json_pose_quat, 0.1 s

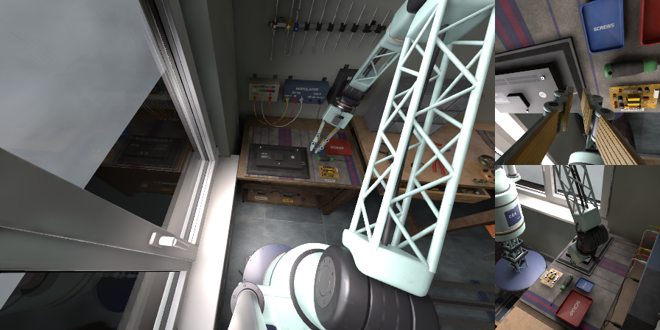R 694 -123 120, -38 30 -87, -38 -91 -15, 18. Camera 49 216 882, 54 5 -84, 9 -100 0
{"arm": {"position": [0.694, -0.123, 0.120], "rotation": [0.118, -0.952, 0.171, 0.223], "gripper": 0.018}}

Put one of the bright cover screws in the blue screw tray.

{"arm": {"position": [0.697, -0.107, 0.118], "rotation": [0.234, -0.892, 0.307, 0.236]}}
